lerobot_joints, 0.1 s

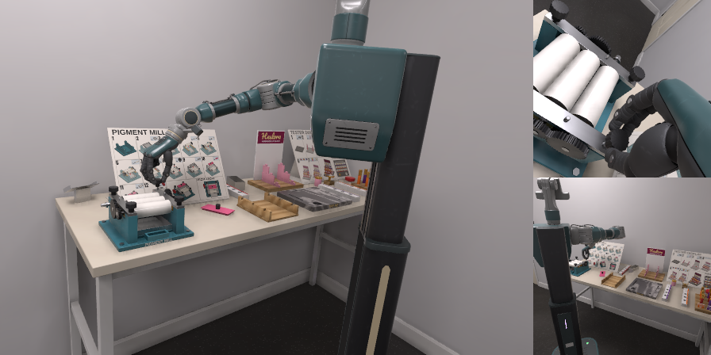R joints 83 59 -103 96 93 -36 -15, 566 -190 932, 1 0 -100, 68 73 0, 18, tips 15 30 124, 25 61 126, 7 63 126, -10 43 56, -22 42 51. Torso joints 754. Base. Camera 128 768 1213, 9 -97 -24, -99 -12 9
{"j1.pos": 83.5, "j2.pos": 58.8, "j3.pos": -102.8, "j4.pos": 95.8, "j5.pos": 93.2, "j6.pos": -35.5, "j7.pos": -14.6, "grip.pos": 18, "thumb_x.pos": 15.3, "thumb_y.pos": 29.7, "thumb_z.pos": 124.3, "index_x.pos": 24.5, "index_y.pos": 61.5, "index_z.pos": 125.9, "middle_x.pos": 6.5, "middle_y.pos": 63.0, "middle_z.pos": 125.7, "ring_x.pos": -10.4, "ring_y.pos": 42.5, "ring_z.pos": 55.9, "little_x.pos": -22.0, "little_y.pos": 42.0, "little_z.pos": 50.7, "t1.pos": 754.3, "forward.pos": 0.0, "left.pos": 0.0, "turn_left.pos": 0.0}

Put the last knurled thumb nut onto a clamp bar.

{"j1.pos": 82.7, "j2.pos": 59.1, "j3.pos": -102.4, "j4.pos": 95.7, "j5.pos": 94.2, "j6.pos": -34.5, "j7.pos": -15.8, "grip.pos": 3, "thumb_x.pos": 17.0, "thumb_y.pos": 47.1, "thumb_z.pos": 118.6, "index_x.pos": 22.6, "index_y.pos": 51.8, "index_z.pos": 122.9, "middle_x.pos": 6.1, "middle_y.pos": 54.0, "middle_z.pos": 122.3, "ring_x.pos": -10.6, "ring_y.pos": 42.7, "ring_z.pos": 55.8, "little_x.pos": -21.5, "little_y.pos": 41.7, "little_z.pos": 51.4, "t1.pos": 754.3, "forward.pos": 0.0, "left.pos": -0.1, "turn_left.pos": 0.0}
